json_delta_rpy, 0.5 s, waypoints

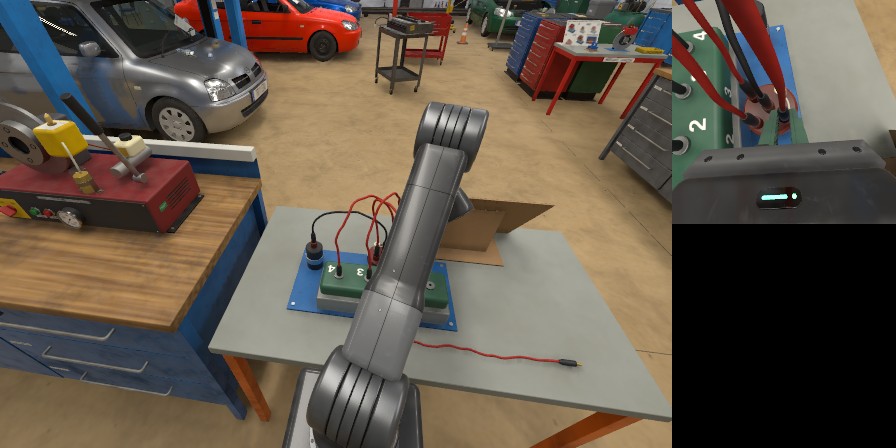R 612 -85 127, 6 64 -76, 100 -9 0, 15. Base. Camera -86 11 802, 74 11 -67, 14 -99 0

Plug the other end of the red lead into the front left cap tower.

{"arm": {"position": {"x": 0.0, "y": 0.0, "z": -10.0}, "rotation": {"roll": -0.4, "pitch": 0.1, "yaw": 0.0}, "grip": 0.00}, "base": {"forward": 0.0, "left": 0.1, "turn_left": 0.0}}
